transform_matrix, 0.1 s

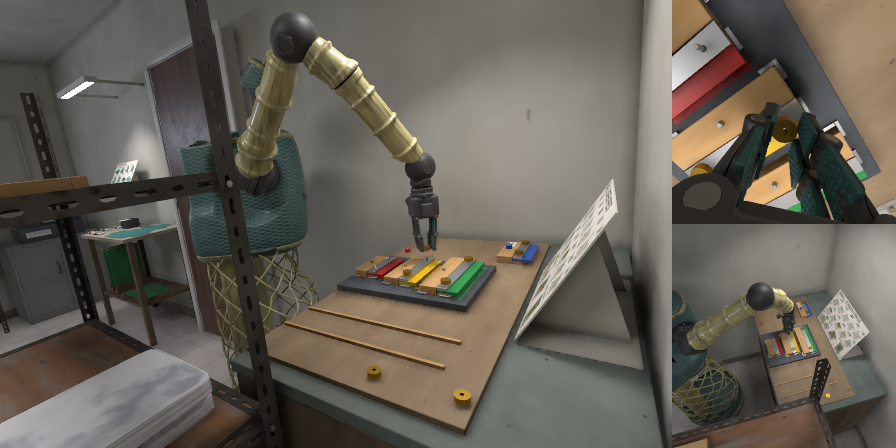R 648 -378 111, 1 1 -100, 98 18 1, 23. Camera 562 -1425 404, -17 97 -19, 98 15 -12
matrix: -0.179 0.984 0.005 0.648 0.984 0.179 0.015 -0.378 0.014 0.008 -1.000 0.111; gripper: 0.023

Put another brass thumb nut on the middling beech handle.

matrix: -0.199 0.980 0.007 0.647 0.980 0.199 0.006 -0.379 0.004 0.008 -1.000 0.099; gripper: 0.000
